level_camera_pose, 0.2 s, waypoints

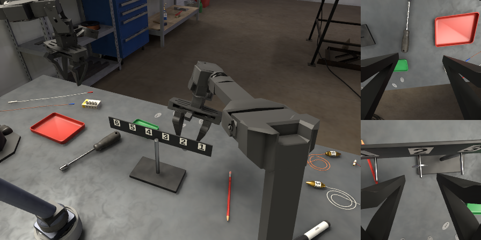R 34 457 499, -19 95 -26, -93 -8 37, 47. L -323 350 649, 1 100 -3, -82 2 57, 66. Camera 602, 2 61 79, 100 -3 0
R508614375481595474407492537047 L419588412501600497418502557066

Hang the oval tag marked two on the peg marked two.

R510607378481595474407492537066 L419588412500600497418502557066
